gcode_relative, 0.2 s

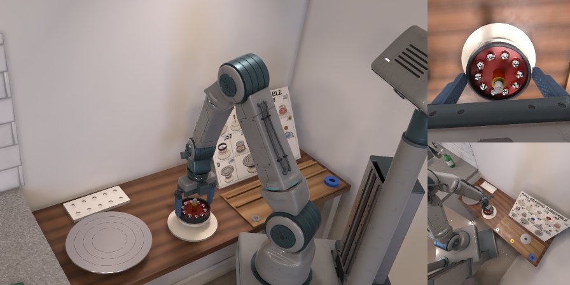R 305 -275 80, 0 -1 -100, -80 -59 0, 110. Base. Camera 326 865 1060, -4 -84 -54, -99 -2 10

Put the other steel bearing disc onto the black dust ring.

G91 G1 X-4.4 Y-2.6 Z27.1
